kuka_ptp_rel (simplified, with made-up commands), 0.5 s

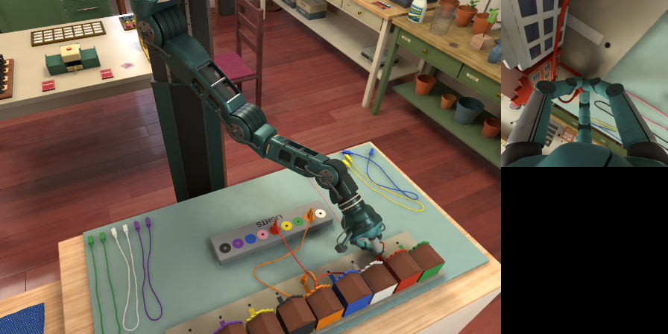R joints -54 49 41 -23 -35 -124, 478 566 895, 8 47 -88, -93 -28 -23, 3, tips 0 -12 152, 3 2 150, -11 7 151. Torso joints 677. Base. Camera 1017 253 1708, -72 -1 -70, -2 100 0

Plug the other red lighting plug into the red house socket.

PTP_REL {A1 -1.36, A2 1.67, A3 -3.31, A4 -6.07, A5 0.06, A6 3.43}
GRIP(17.0)
